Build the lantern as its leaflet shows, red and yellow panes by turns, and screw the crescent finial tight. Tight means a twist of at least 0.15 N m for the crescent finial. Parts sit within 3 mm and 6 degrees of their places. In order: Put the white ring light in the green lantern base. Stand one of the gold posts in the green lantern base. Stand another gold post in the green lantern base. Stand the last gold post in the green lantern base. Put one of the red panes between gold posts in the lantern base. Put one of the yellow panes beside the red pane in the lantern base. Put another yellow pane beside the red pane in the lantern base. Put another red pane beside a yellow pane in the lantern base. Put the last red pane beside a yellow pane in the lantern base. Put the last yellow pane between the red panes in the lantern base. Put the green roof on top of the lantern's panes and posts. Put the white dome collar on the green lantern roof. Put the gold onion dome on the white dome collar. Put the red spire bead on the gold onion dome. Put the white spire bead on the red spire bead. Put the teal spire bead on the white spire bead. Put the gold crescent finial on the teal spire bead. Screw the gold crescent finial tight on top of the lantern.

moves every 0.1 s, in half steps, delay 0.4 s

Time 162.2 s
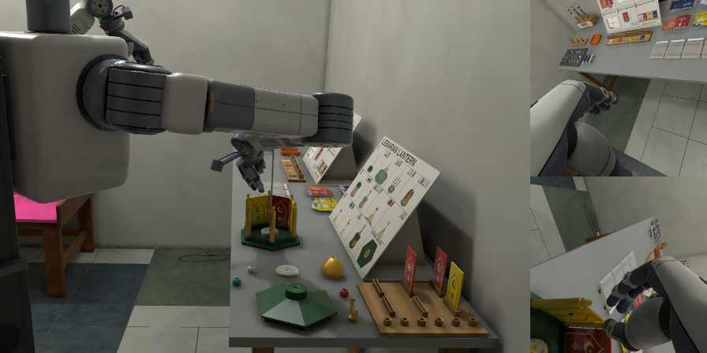C516 R501603582543586528457492590013t515533625i524561625m507561625r490540566l479539560e532542478 L408536621500600500437500422096t515512623i521394624m504394625r487393622l472396602e333543591

R513396493502538508500e496448507
R515404490502536508500e494452506
R523432478502532508500e502468492
R531456467502530505500e505476482
R547484450502530505500e516494461
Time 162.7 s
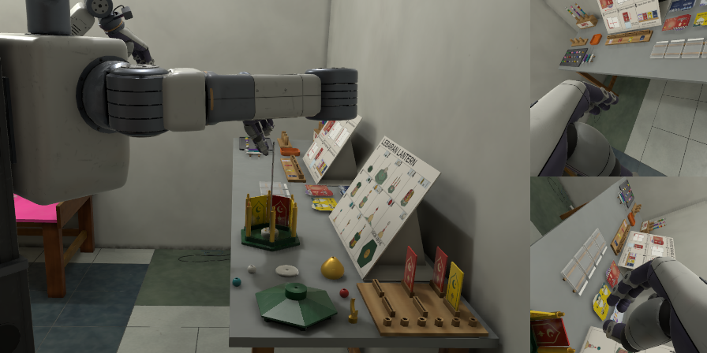C516 R504575580543589518488486598016t515531625i524562625m507562625r490540566l479539560e533529478 L408536621500600500437500422096t515512623i521394624m504394625r487393622l472396602e333544591

R558504438502530508500e519502447
R568516428502532508500
R569522421502532508500
R573524419502532508500
R573526419502532508500
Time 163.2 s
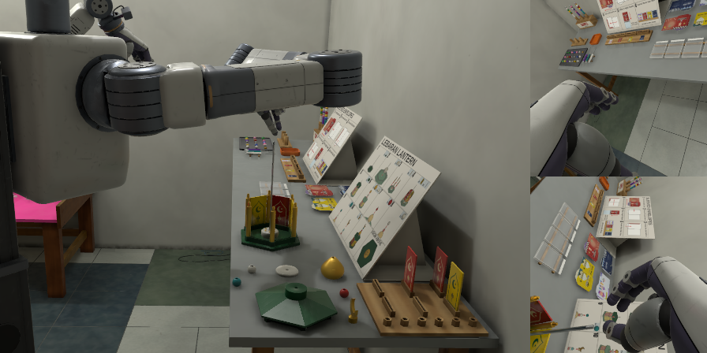C516 R510562573541591509514484598017t515531625i524563625m507563625r490540566l479539560e534522475 L408536621500600500437500422096t515512623i521394624m504394625r487393622l472396602e333543591

R573526419502534508500e511512424
R574526417502534508500e507510424
R573526419502532508500e503510422
R574526417502532510500
R573524419502532508500
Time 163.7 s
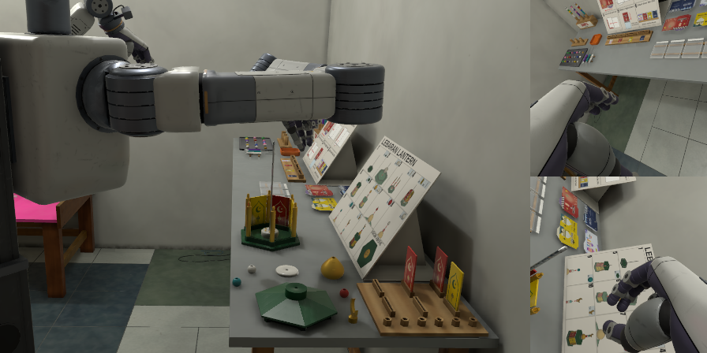C516 R530568551534594500544484588017t515531625i524563625m507563625r490540566l479539560e539526456 L408536621500600500437500422096t515512623i521394624m504394625r487393622l472396602e333543591

R574524417502534508500
R574526417501534507500
R573524419501534507500e490504438
R573526419502532508500e487500441
R573526419502532508500
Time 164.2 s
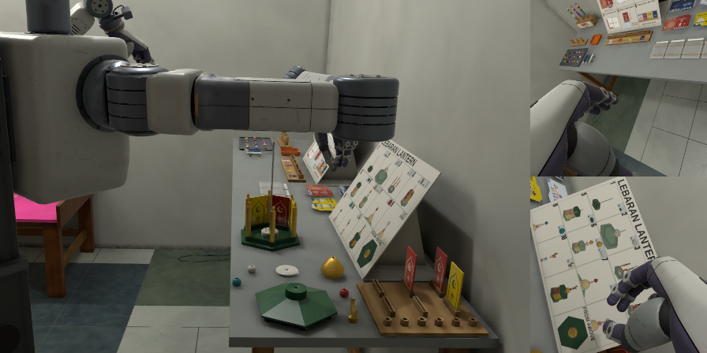C516 R549575529526596494569486571017t515531625i524563625m507563625r490540566l479539560e540529435 L408536621500600500437500422096t515512623i521394624m504394625r487393622l472396602e333543591

R574526417502534508500
R577528421502534508500
R583538438502532508500
R589550457502532508500
R591560483502530508500
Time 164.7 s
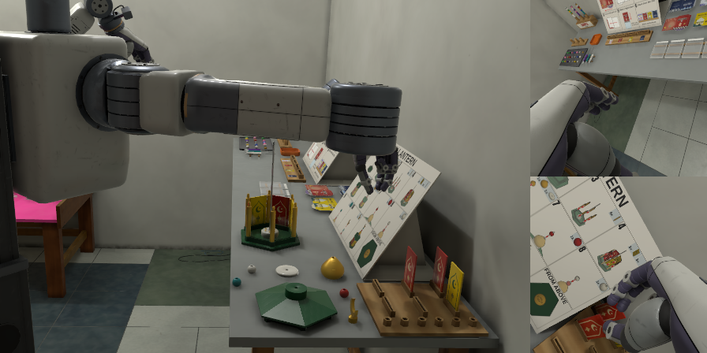C516 R567582508516598489588491548017t515531625i524563625m507563625r490540566l479539560e537531419 L408536621500600500437500422096t515512623i521394624m504394625r487393622l472396602e333543591

R589564503502528505500
R585566514502526505500e520514572
R577564517503522504500
R556556514502516501500
R529548509502508501500
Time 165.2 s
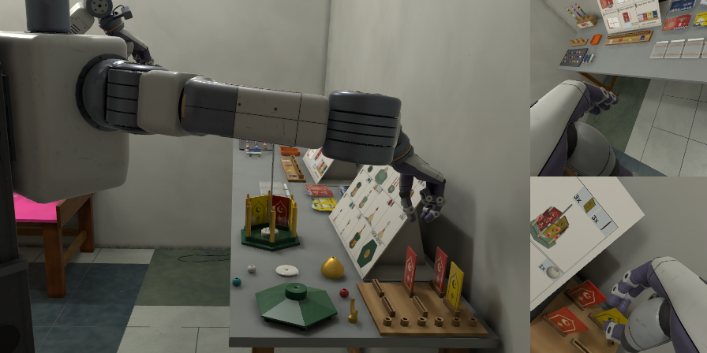C516 R589594496505599489598498521017t515531625i524563625m507563625r490540566l479539560e536533416 L408536621500600500437500422096t515512623i521394624m504394625r487393622l472396602e333543591

R512528504
hold
hold
hold
hold
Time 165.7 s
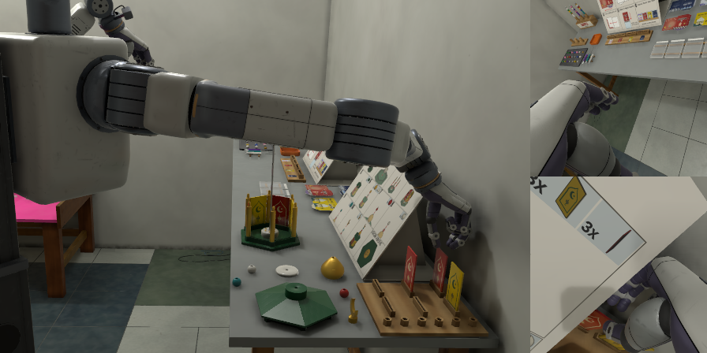C516 R603608499500599490600501506017t515531625i524563625m507563625r490540566l479539560e539538431 L409536621500600500437500422096t515512623i521394624m504394625r487393622l472396602e333543591

R499512502498502499500
R498524504t500502500i500499500m499499500
R498530504t500501500
R499528502m500499500
R499518502
hold
